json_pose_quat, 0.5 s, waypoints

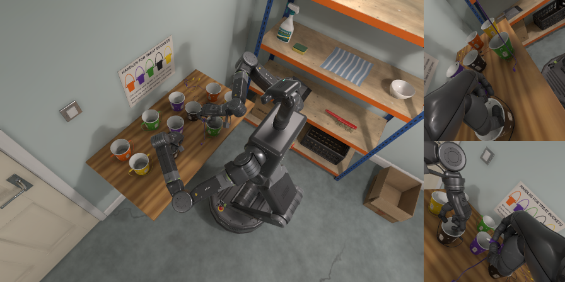R 351 118 1119, 29 11 -95, 89 33 31, 0, tips 18 36 106, 19 54 108, 6 45 62, -10 43 56, -22 42 51. L 412 254 963, -5 -1 -100, -17 99 0, 12, tips 17 -28 106, 17 -66 108, 7 -43 74, -10 -40 66, -21 -39 60. Base. Camera -79 730 2143, 26 -45 -85, -80 -60 7
{"right": {"position": [0.351, 0.118, 1.119], "rotation": [0.088, 0.566, 0.810, 0.128], "gripper": 0.000, "thumb": [0.018, 0.036, 0.106], "index": [0.019, 0.054, 0.108], "middle": [0.006, 0.045, 0.062], "ring": [-0.010, 0.043, 0.056], "little": [-0.022, 0.042, 0.051]}, "left": {"position": [0.412, 0.254, 0.963], "rotation": [0.027, 0.086, -0.996, 0.003], "gripper": 0.012, "thumb": [0.017, -0.028, 0.106], "index": [0.017, -0.066, 0.108], "middle": [0.007, -0.043, 0.074], "ring": [-0.010, -0.040, 0.066], "little": [-0.021, -0.039, 0.060]}, "base": [0.000, 0.000, 0.000]}

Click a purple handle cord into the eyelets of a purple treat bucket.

{"right": {"position": [0.351, 0.118, 1.096], "thumb": [0.019, 0.048, 0.101], "index": [0.022, 0.040, 0.097]}, "left": {"index": [0.017, -0.067, 0.108], "middle": [0.007, -0.044, 0.074]}}
